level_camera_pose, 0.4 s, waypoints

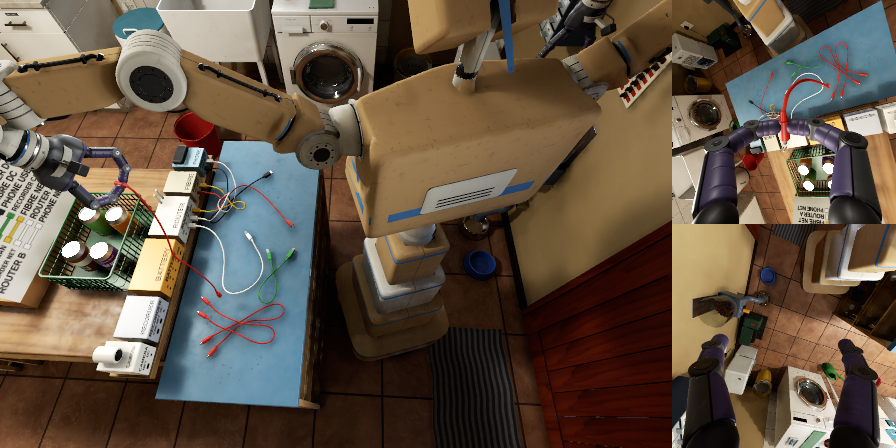R 593 636 850, 0 100 0, -97 0 -24, 126, tips 0 -74 146, 0 74 147. L -427 547 389, 37 90 21, -32 34 -89, 5, tips 0 11 129, 0 -11 130. Base. Camera 1077, -3 88 48, 100 3 0
R648659462500600500403500476126t500500500i500500500 L393637347537590521468534411005t500500500i500500500 B500500500

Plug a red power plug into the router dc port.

R648659463 L379636355522595522470528409000t500487491i500522483
